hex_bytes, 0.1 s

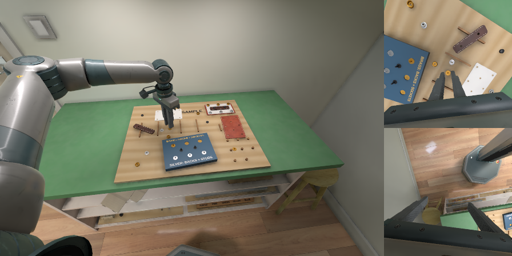R 543 226 98, 0 100 0, -98 0 22, 128. L -111 497 536, 0 100 0, -68 0 73, 20. Base. Head 12 44. Camera 544, 0 70 71, 100 0 0

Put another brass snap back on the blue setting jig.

8008008008008008000007FE80083F800800800D77800800800800800
